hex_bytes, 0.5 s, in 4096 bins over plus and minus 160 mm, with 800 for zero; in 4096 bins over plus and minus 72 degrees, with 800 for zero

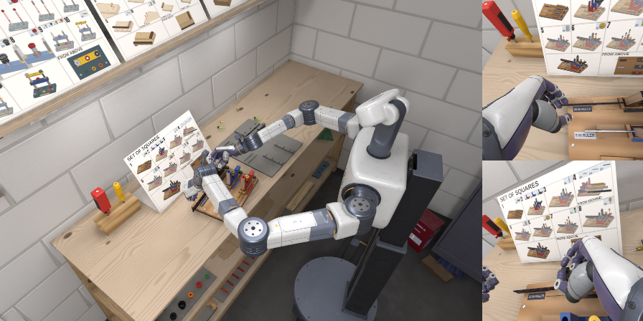R -137 1124 1112, -53 55 -64, -74 6 67, 0, tips 18 34 106, 19 56 108, 7 43 69, -10 41 60, -21 41 55. L -185 1105 949, 27 91 32, 96 -24 -11, 18, tips 15 -31 124, 21 -64 125, 4 -63 125, -12 -64 122, -27 -66 110. Base. Camera 1253, 0 70 72, 100 1 0

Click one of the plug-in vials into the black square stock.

7E5801813800800800F9A80E7CE8057F783A80C800800800800800800800800800800800800800800800CF1800800800800800800800800800800800800800800800800800800
